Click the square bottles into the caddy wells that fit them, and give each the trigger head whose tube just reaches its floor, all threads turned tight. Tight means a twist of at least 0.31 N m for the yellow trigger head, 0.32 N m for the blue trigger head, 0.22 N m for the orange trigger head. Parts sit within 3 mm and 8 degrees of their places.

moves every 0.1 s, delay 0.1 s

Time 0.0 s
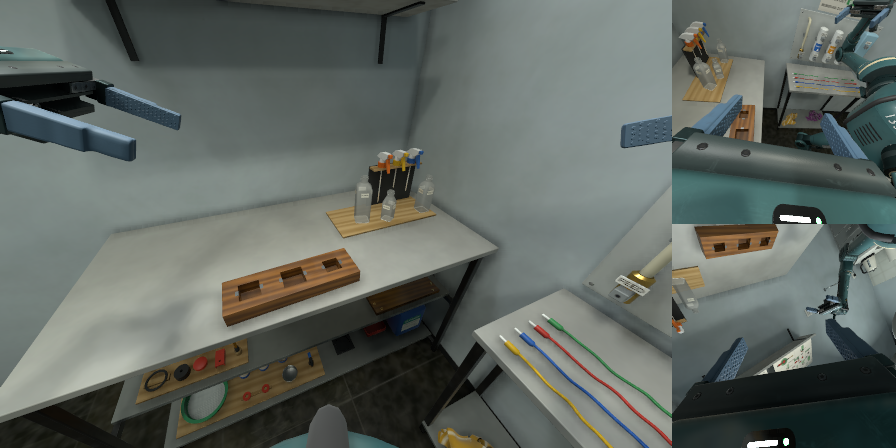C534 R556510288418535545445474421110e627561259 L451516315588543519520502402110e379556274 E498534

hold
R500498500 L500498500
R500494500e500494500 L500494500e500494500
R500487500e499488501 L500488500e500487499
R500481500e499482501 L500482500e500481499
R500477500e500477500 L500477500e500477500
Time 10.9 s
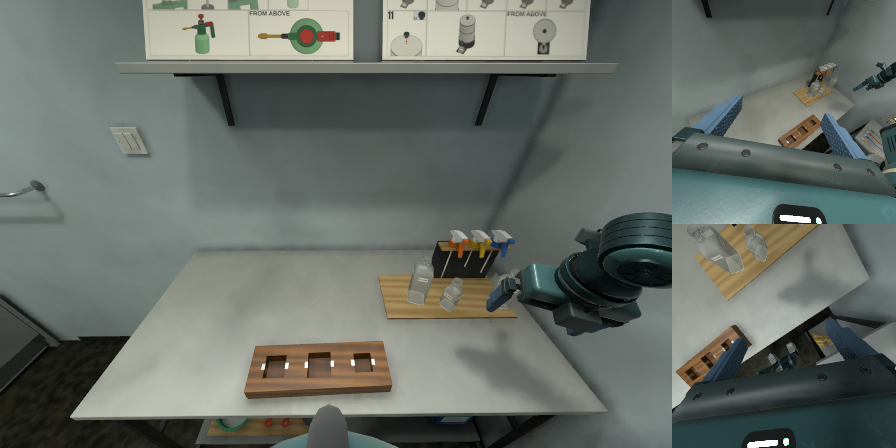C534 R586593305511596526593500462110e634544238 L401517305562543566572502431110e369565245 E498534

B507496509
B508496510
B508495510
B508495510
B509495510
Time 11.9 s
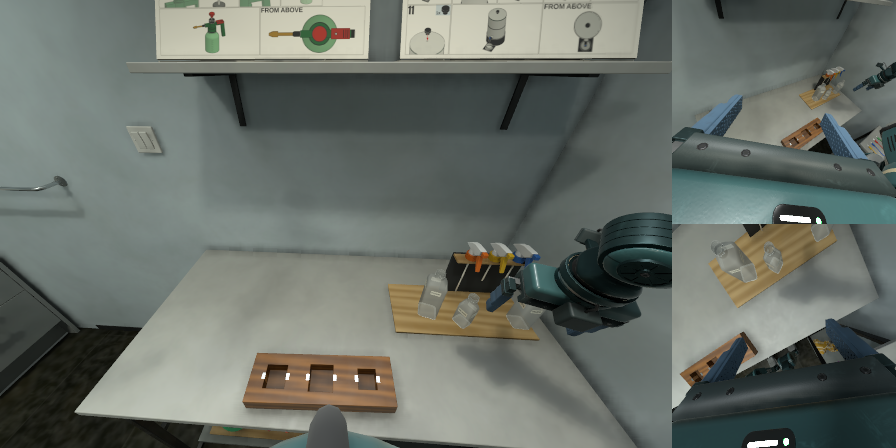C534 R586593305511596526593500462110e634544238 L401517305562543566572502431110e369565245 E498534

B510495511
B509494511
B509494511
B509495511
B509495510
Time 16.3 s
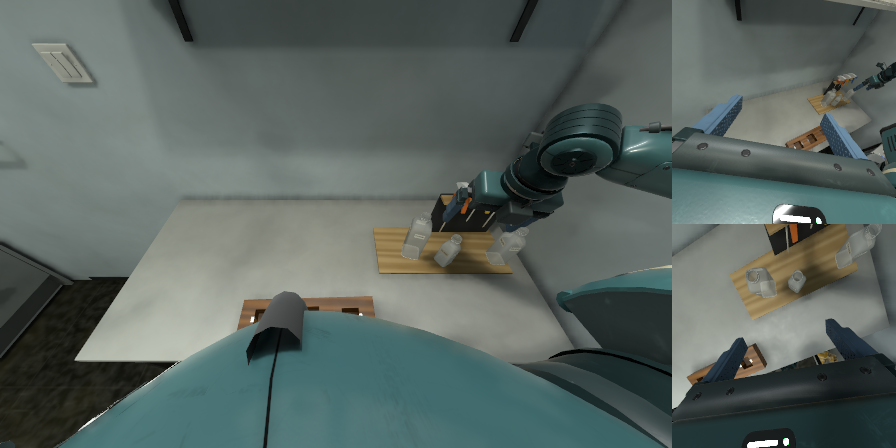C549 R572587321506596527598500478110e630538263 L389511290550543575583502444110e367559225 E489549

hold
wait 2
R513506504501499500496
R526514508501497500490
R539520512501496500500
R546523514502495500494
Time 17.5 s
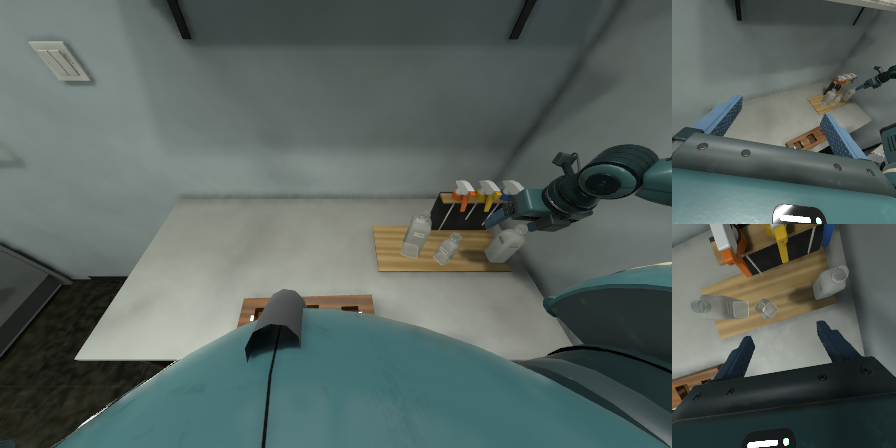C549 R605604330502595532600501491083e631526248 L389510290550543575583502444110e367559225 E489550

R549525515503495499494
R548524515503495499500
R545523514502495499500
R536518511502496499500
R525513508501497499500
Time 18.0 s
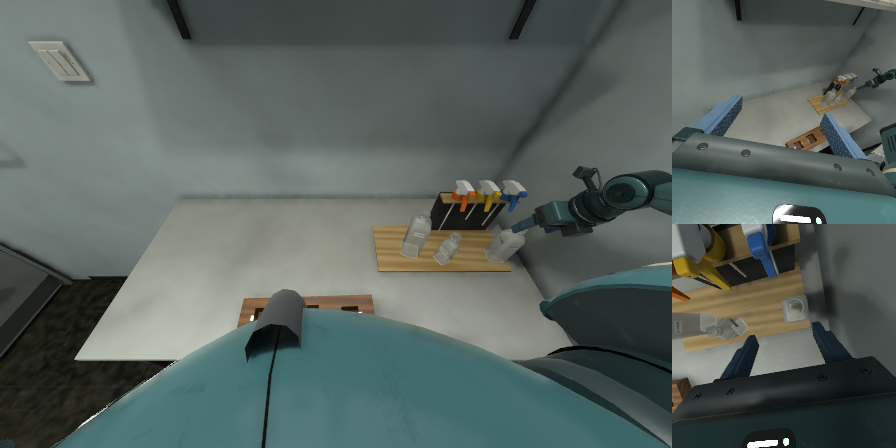C549 R630617337500594535600500500075e631529252 L389510290550543575583502444110e367559225 E489550

R513506504
R504502501500499500497
hold
hold
hold
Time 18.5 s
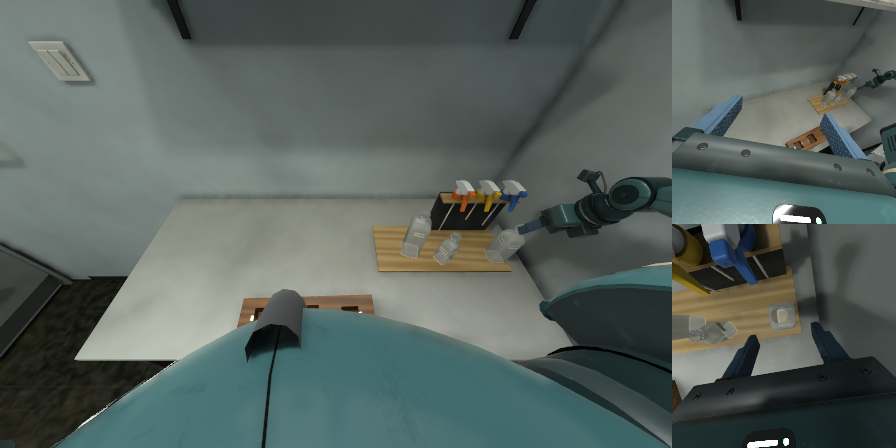C549 R635620339499593536600500503072e631532254 L389510290550543575583502444110e367559225 E489550

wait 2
R498512503500503500500
R497524507500505500500
R497531510500505500500
R498532511500504500500
R499533512
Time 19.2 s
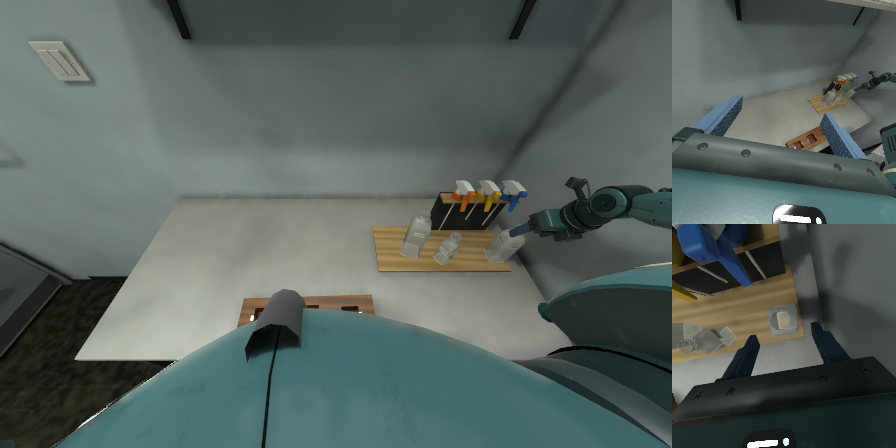C549 R634628341501593536600500498072e631536258 L389510290550543575583502444110e367559225 E489550

R500532512500501500500
R501527510
R500520507
R500510504
hold
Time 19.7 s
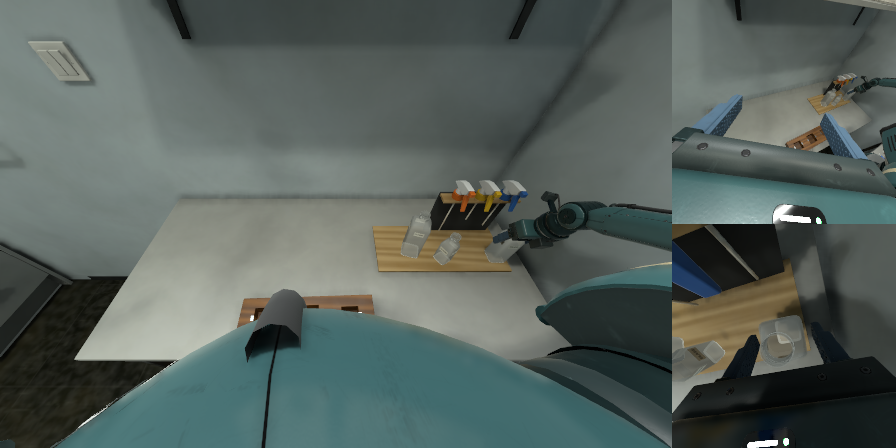C549 R634643347501593536600500496072e628547267 L389510290550543575583502444110e367559225 E489550

R501500500
R500500500500500499460
R500500500500500500460
R500500500500500500460
R500500500500500500460
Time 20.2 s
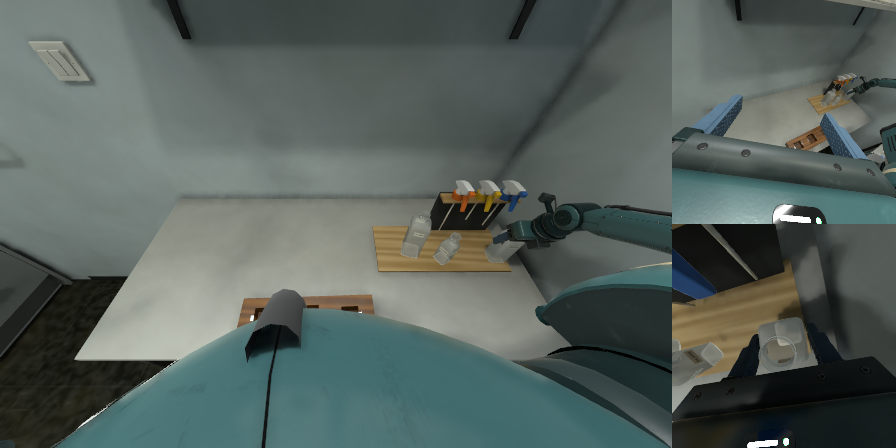C549 R634644347501593536600500496057e628548267 L389510290550543575583502444110e367559225 E489550

R500500500500500500490
R500500500500500500490
R500500500500500500490
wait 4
R500487494
R497475487
R488471480
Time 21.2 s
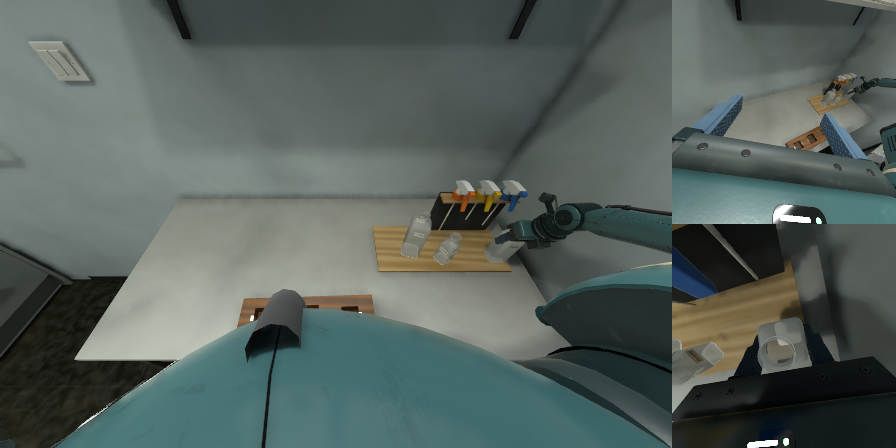C549 R633642346502593536600500496050e628546266 L389510290550543575583502444110e367559225 E489550

R475477475
R463486472
R455494471
R450498471
R450499472499499501500e501497494
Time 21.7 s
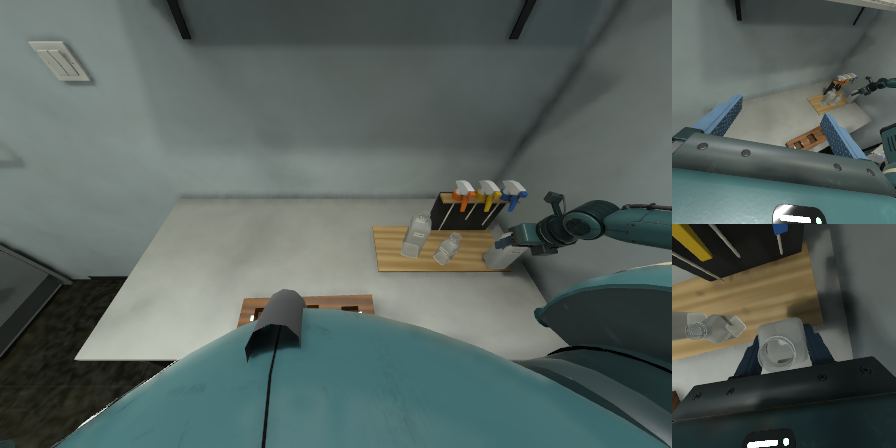C549 R619632334502593536600499496050e631534256 L389510290550543575583502444110e367559225 E489550

R448499474e501502496
R448498478
R446499480
R446499483500499500500
R445499486
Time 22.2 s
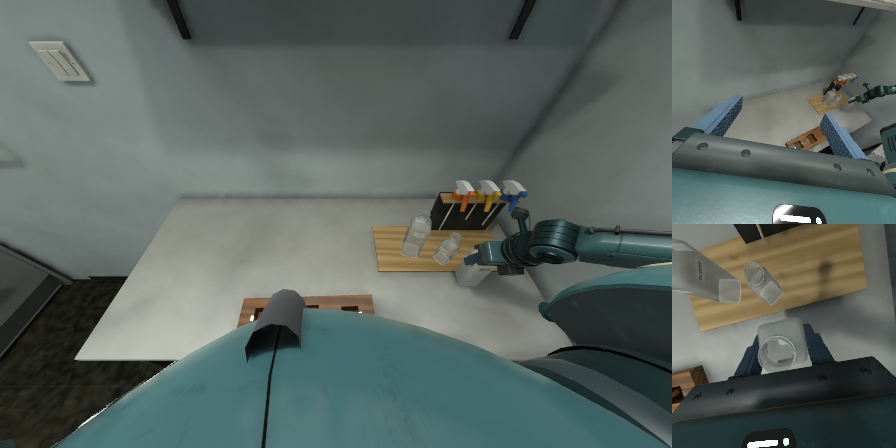C549 R592630321501593536600500496050e631535256 L389510290550543575583502444110e367559225 E489550

R445498488
R444498490
R444498491
R444498491499499500500
R444498491
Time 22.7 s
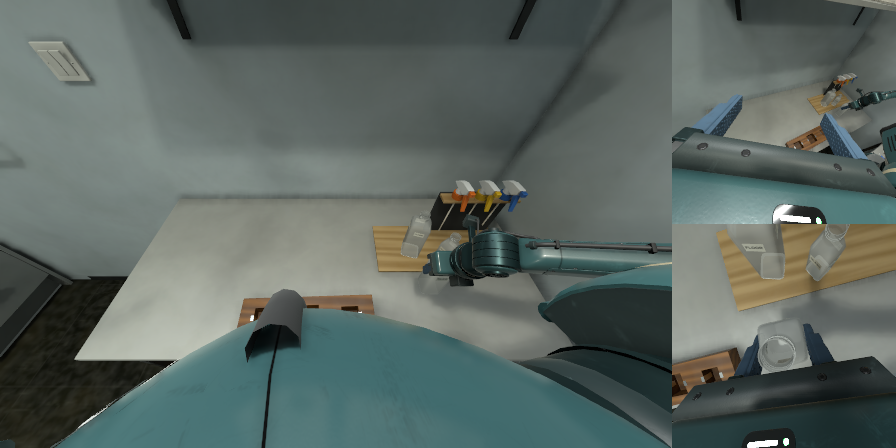C549 R562629315501593537600500497050e627551270 L389510290550543575583502444110e367559225 E489550

R443498491e464542539
R442498490e456540540
R443498491
R444498491500499500500
R445498490
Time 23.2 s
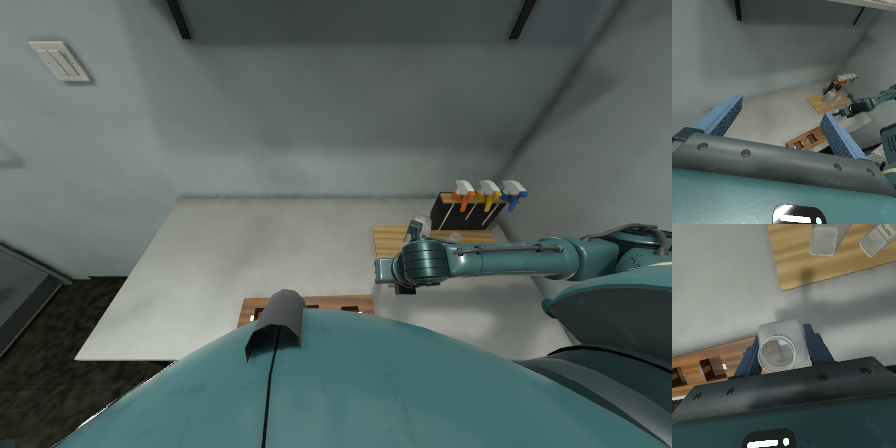C549 R532628311501593536600500498050e606573290 L389510290550543575583502444110e367559225 E489550

R444498490e440526523
R443498490e438521519
R444498491500499500500e439517513
R444498490e439514508
R444498491500499501500e440509504
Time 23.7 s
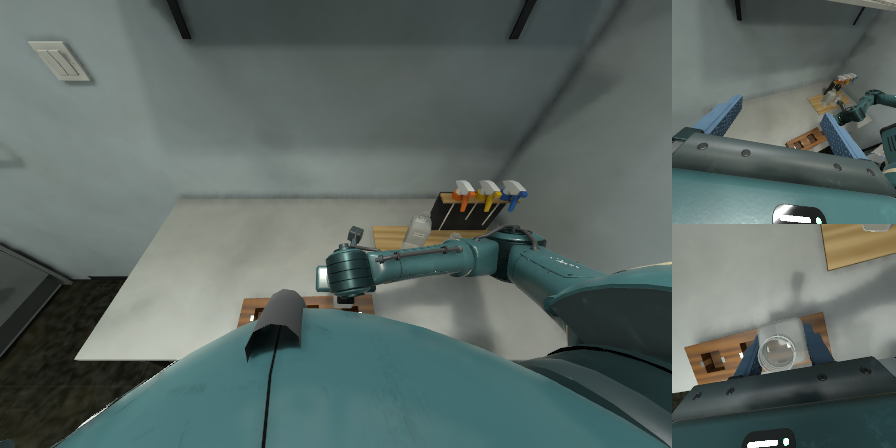C549 R502627307501593536600499499050e575586301 L389510290550543575583502444110e367559225 E489550

R444497491e442505501
R444497491e443502497
R444497490e444499494
R444498490e445497491
R449501491500499501500e452495489
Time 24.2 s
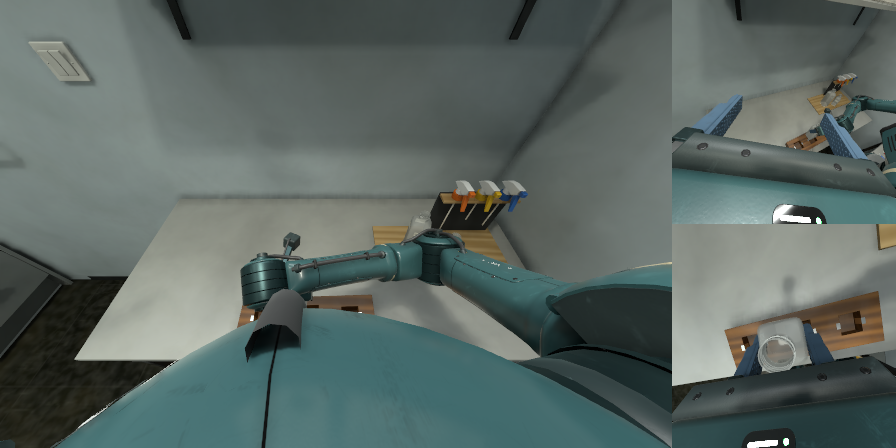C549 R473626302500593536600500499050e543589301 L389511290550543575583502444110e367559225 E489550

R457505493
R472512496
R486517498
R496513499
hold
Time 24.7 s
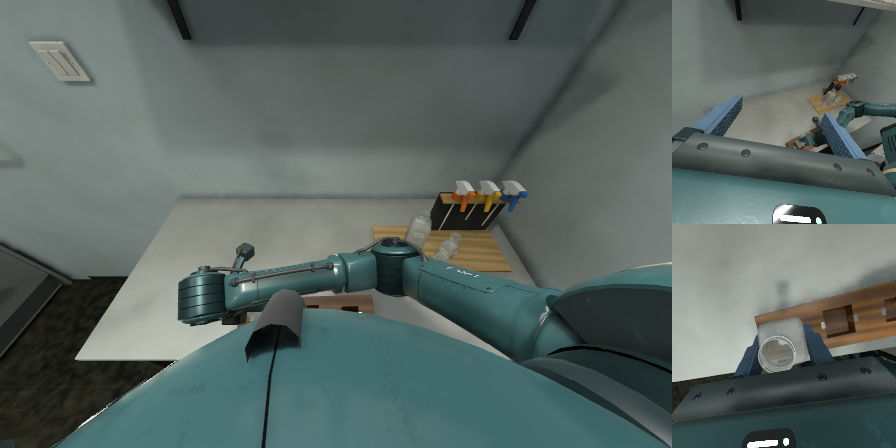C549 R454630299500593536600500500050e526588296 L389511290550543575583502444110e367559225 E489550

hold
R500500501
hold
R500500500500500499500
hold
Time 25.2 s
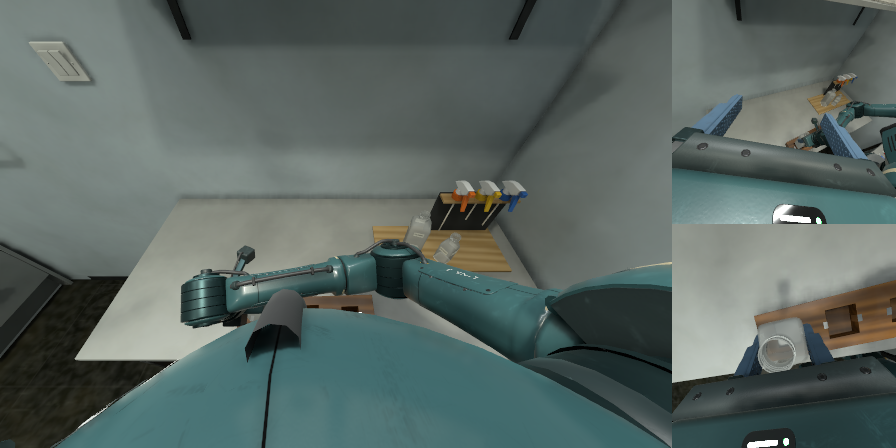C549 R453632299499593536600501500050e526588296 L389511290550543575583502444110e367559225 E489550

R500500500
hold
R499502499
R499504498500499500500
R499505498499498499500
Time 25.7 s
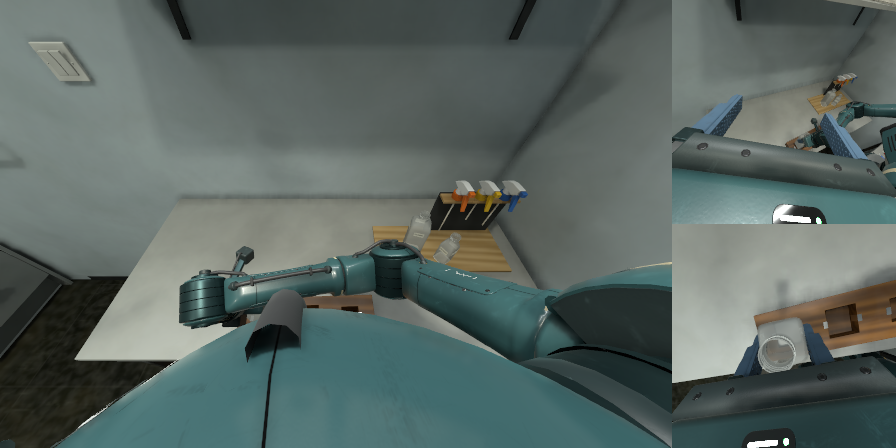C549 R453632299500593536600500500050e526588296 L389511290550543575583502444110e367559225 E489550

R499505498
R498505499
R499505499
R500505500
R500505500
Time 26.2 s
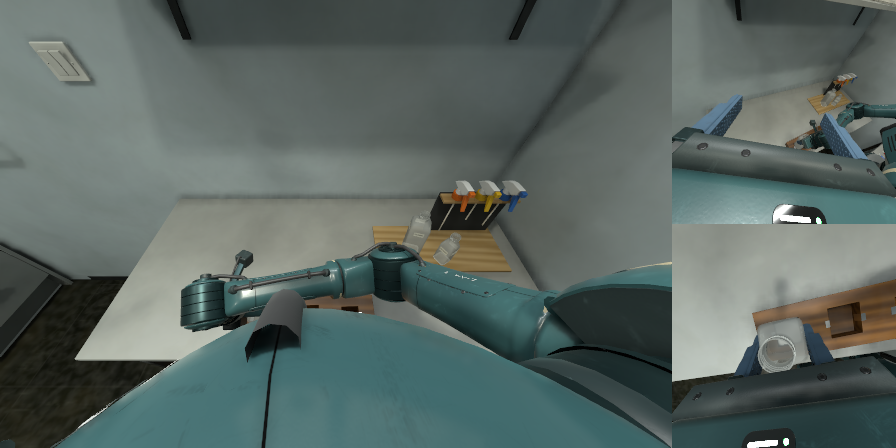C549 R453635298500594535600499502050e526589295 L389511290550543575583502444110e367559225 E489550

R500505500
R500505500
R500505500
R500505500
R500506500
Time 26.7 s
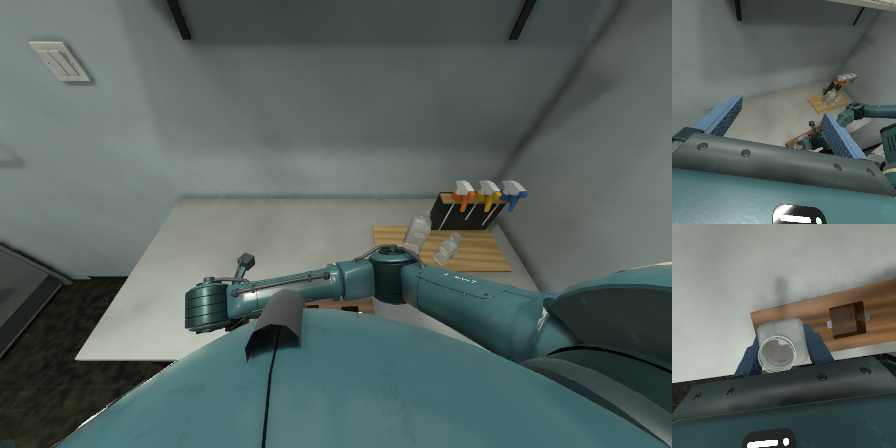C549 R453638298500594535600499502050e526590294 L389511290550543575583502444110e367559225 E489550

R500506500
R500505500
R500505500
R500505500
R500505500
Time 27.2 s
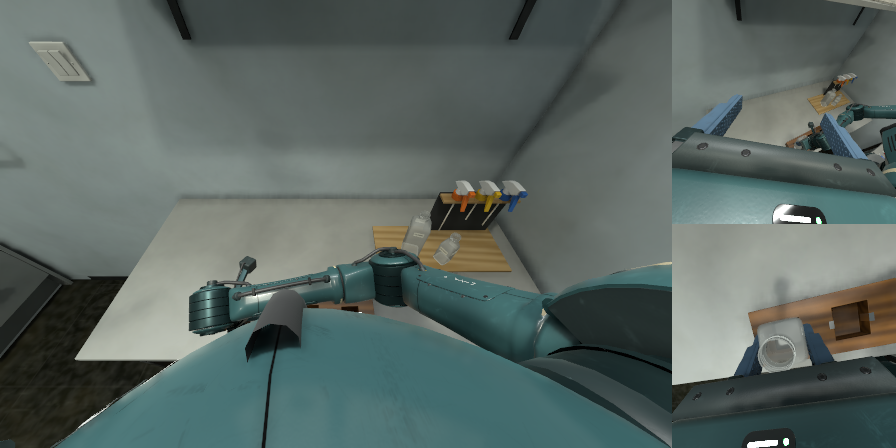C549 R453641298500593535600499502050e526591293 L389511290550543575583502444110e367559225 E489550

R500505500
R500506500
R500506500
R500506500
R500508501
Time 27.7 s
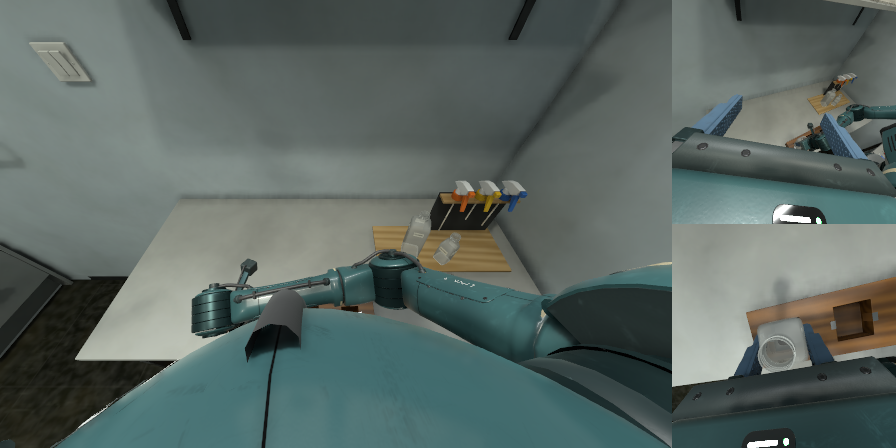C549 R452643298500593536600499502050e526591293 L389511290550543575583502444110e367559226 E489550

R501510501e501501501
R501512501e502501501
R500514502
R499501502
hold
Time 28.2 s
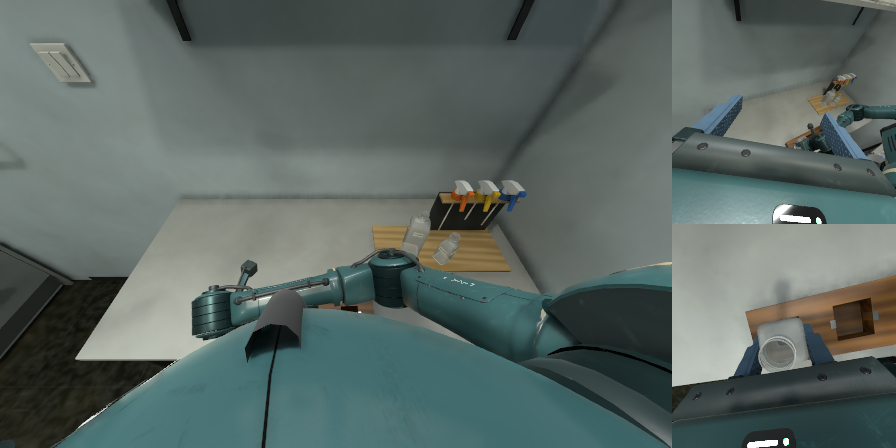C549 R452643298500593536600499502050e525591293 L389510290550543575583502444110e367559226 E489550

hold
hold
R499501501
L499501501
R500500501500500500500
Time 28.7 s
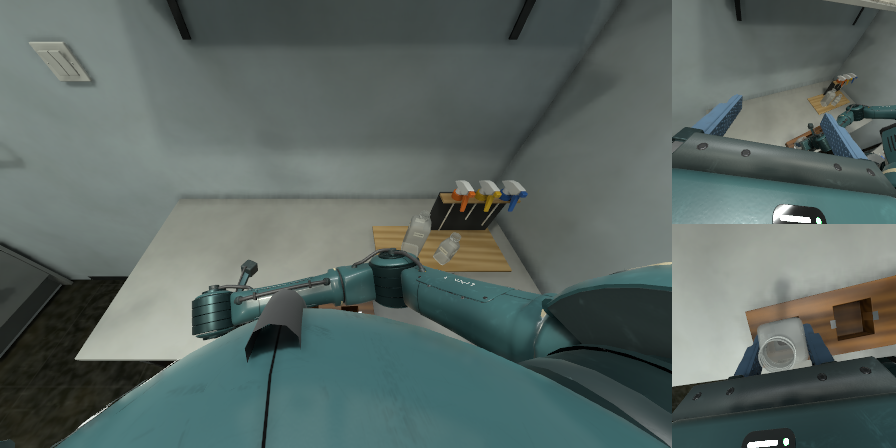C549 R453643298500593536600499502050e526591293 L389510290550543575583502444110e367559225 E489550

hold
hold
hold
R500500500
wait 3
R500500500500500500520
hold
hold
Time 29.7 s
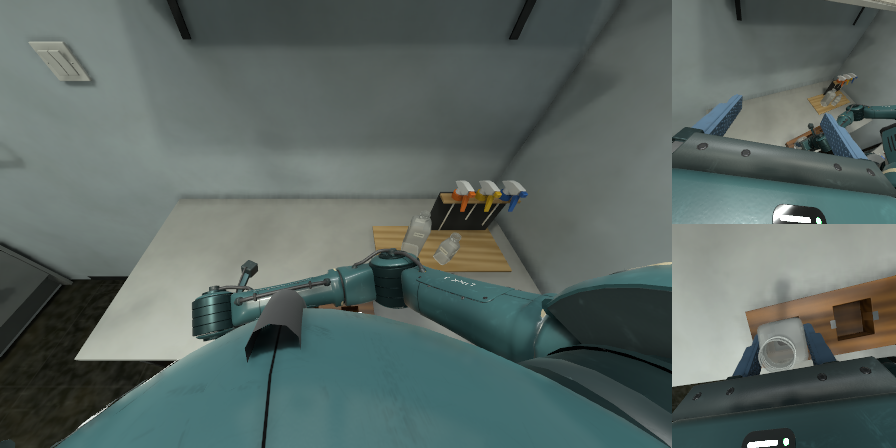C549 R453643298500593537600499502057e526591293 L389511290550543575583502444110e367559225 E489550

hold
R500497499
R500485497499500499500
R500471494
R502458491
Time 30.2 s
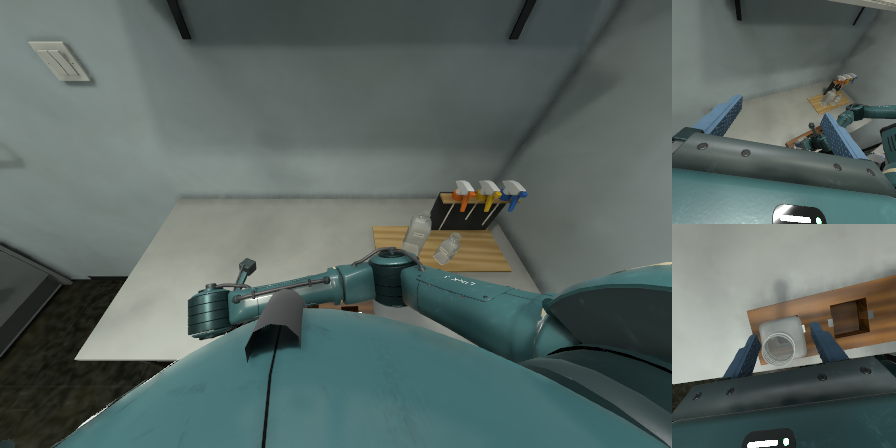C549 R453638297501593536600499502070e526591293 L389511290550543575583502444110e367559225 E489550

R507453491e498487511
R519457498500501500500e508480523
R532467508500503500500e521473533
R543481518499504500500e535470537
R549491524499505500503e545468536
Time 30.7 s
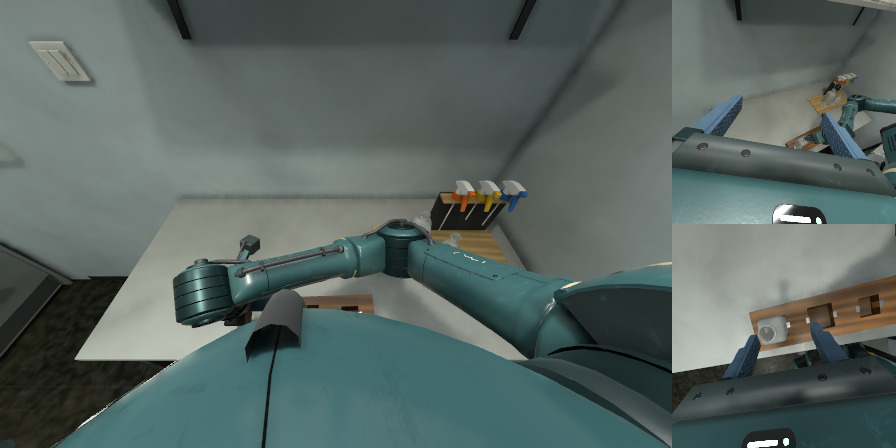C549 R462618297500593536600500500070e529582302 L389511290550543575583502444110e367559225 E489550

R552497527499505499500e550465532
R551498527499505499500e552465525
R552498527499505500500e555473515
R551497526499505500500e557484506
R552497526499505500500e558489499
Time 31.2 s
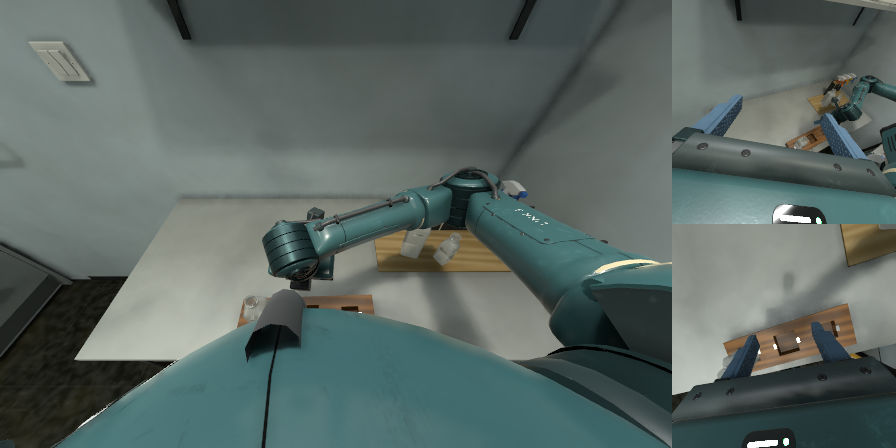C549 R489616310503594534600500492073e555566316 L389511289550543575583502444110e367559225 E489550

R551497527499504500500e557488494
R550498527499504499503e555486490
R550497527499505499500
R551497526500505500500
R550497526500504500500
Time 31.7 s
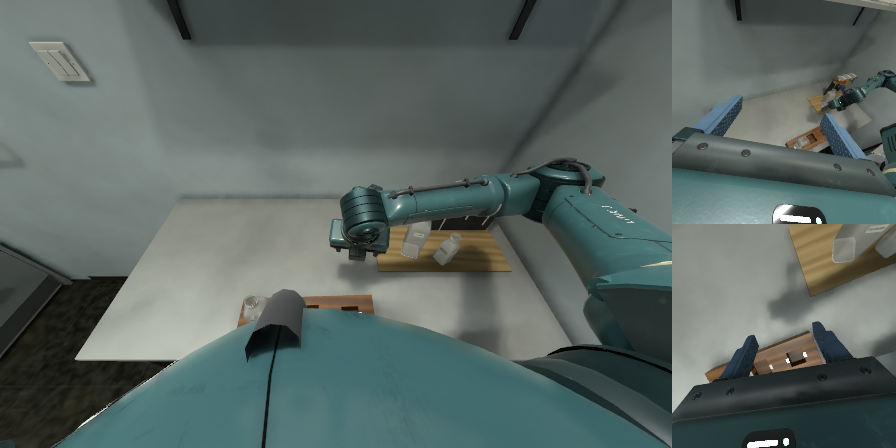C549 R516614324506594532599499483076e585559312 L389511289550543575583502444110e367559225 E489550

R550497527499504500500
R550497527499505500500
R551497526500505500500e537485473
R550497526500504500503e530484475
R549497526500504500500
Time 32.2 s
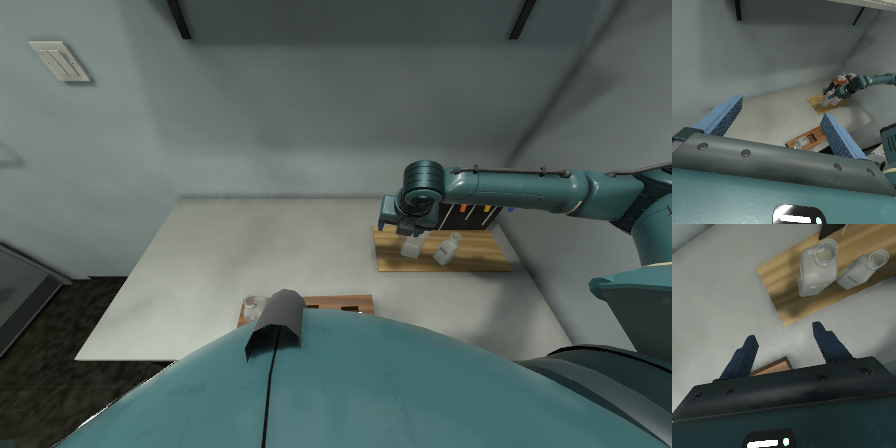C549 R543613337508595531597499476076e608552298 L389511290550543575583502444110e367559225 E489550

R545498523499504500500
R535498518499503500500
R524498513500502499500
R512499507
R504500502
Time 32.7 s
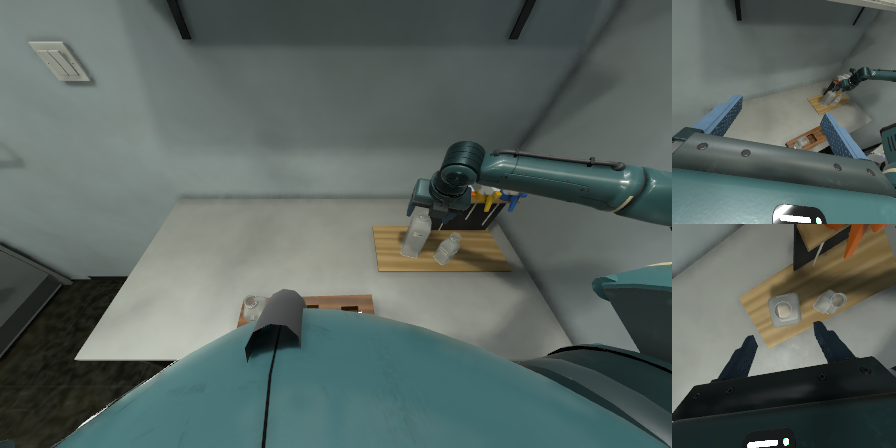C549 R562612346510595529596499471079e617548289 L389511289550543575583502444110e367559225 E489550

hold
hold
R500500500
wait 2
R501511505500501500500
R503523509
R504532512500501500500
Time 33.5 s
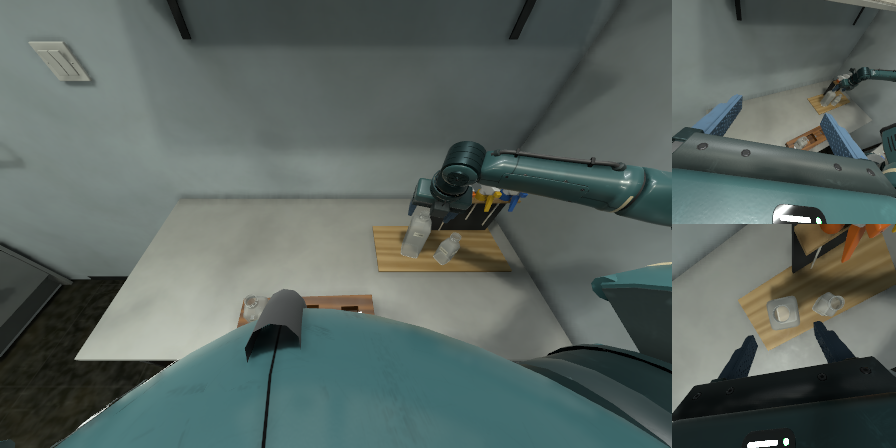C549 R563613347511595529595498470079e617548289 L389511290550543575583502444110e367559226 E489550

R504534512
R504535512
R503532511
R502527508e493507506
R502520506
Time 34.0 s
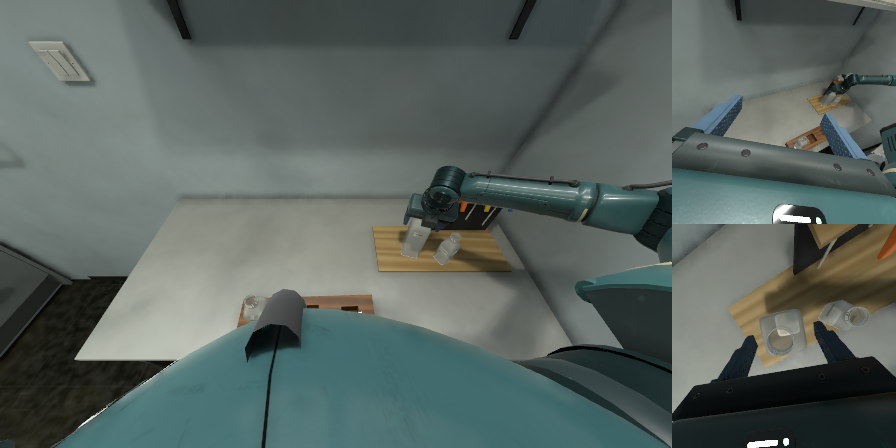C549 R565631353511595529595498469079e613555292 L389511290550543575583502444110e367559225 E489550

R502511504
hold
hold
R499499500500501501460
R500500500500501500460
